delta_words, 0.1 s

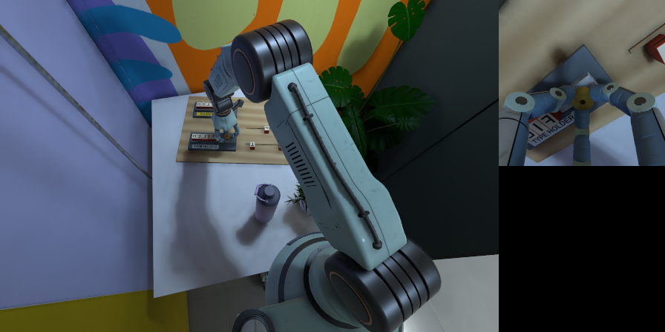R -91 734 511, 1 100 1, 32 0 -95, 19, tips 0 -17 146, 15 9 146, -15 9 146. Base. Head -12 63. Camera 1545, 0 89 45, 100 0 0

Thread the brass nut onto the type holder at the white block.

R up 5 tipaway 0 close 15t500509496i487493493m513494494 B500500500
